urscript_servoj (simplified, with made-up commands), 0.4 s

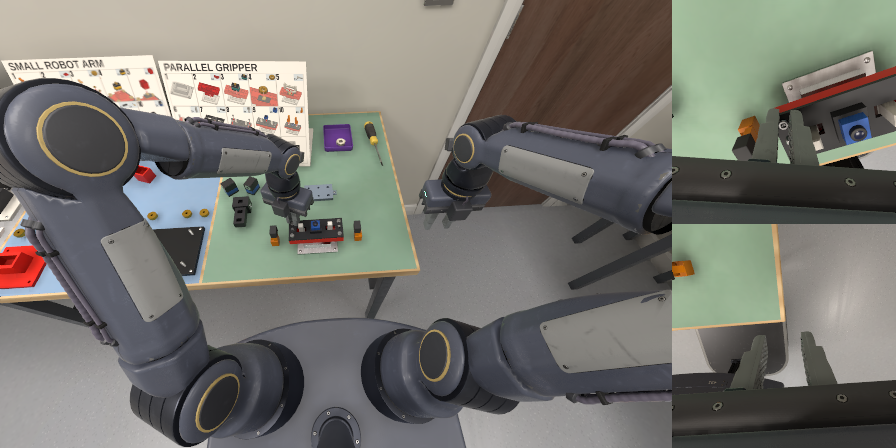R joints 14 1 18 120 -23 62 15, 337 -248 172, 0 0 -100, 0 -100 0, 32. L joints -22 36 -1 105 -25 49 13, 431 80 76, 0 0 -100, -43 -90 0, 9. Torso joints 431. Base. Head -4 58. Camera 41 -5 670, 53 -4 -85, -7 -100 0
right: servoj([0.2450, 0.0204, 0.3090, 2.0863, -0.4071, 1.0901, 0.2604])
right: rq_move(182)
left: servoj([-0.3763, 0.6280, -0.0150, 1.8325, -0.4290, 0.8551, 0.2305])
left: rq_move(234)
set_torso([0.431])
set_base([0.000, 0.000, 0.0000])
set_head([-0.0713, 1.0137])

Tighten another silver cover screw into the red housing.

left: servoj([-0.2730, 0.6326, 0.1303, 1.8392, -0.5323, 0.8824, -0.3079])
left: rq_move(255)
